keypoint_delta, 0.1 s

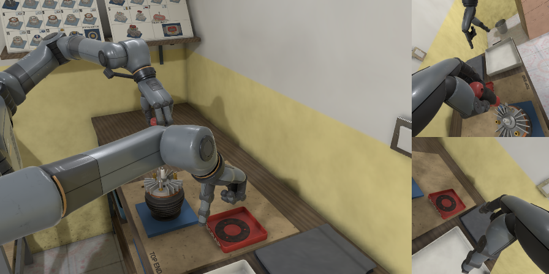R 27 454 599, 0 100 1, 68 0 73, 71, tips 17 -13 122, 29 105 124, 6 43 74, -13 40 66. L -146 387 877, -1 100 1, -69 -1 72, 25, tips 16 -27 123, 26 -70 124, 6 -66 123, -13 -42 57. Base. Camera 738, -1 43 90, 100 2 0

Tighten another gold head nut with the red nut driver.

R501500501499501499499501499t500500500i500500500m500500500r500500500 L500500502522501494477500502t501486497i499509498m500503499r500500500 B500500500
